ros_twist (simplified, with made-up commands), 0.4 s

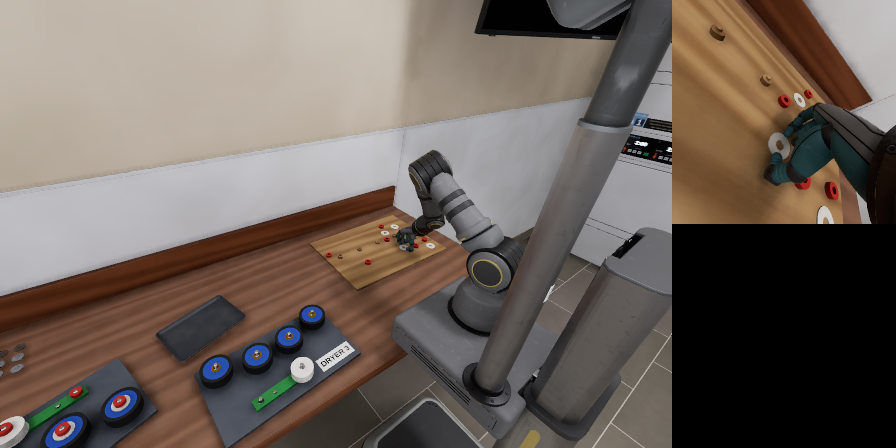R 474 -182 834, 0 0 -100, 99 -13 0, 17, tips 14 18 91, 14 58 92, 5 37 62. Base. Camera -183 633 1540, 69 -51 -51, -58 -81 3

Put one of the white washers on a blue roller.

twist: {linear: {x: -0.003, y: 0.008, z: 0.035}, angular: {x: 0.00, y: 0.00, z: 0.00}}
gripper: {position: 0.002}
thumb: {thumb_x: 0.000, thumb_y: 0.014, thumb_z: -0.003}
index: {index_x: 0.002, index_y: -0.010, index_z: -0.006}
middle: {middle_x: 0.000, middle_y: 0.000, middle_z: -0.007}
cmd_vel: {linear: {x: 0.000, y: 0.000}, angular: {z: 0.000}}
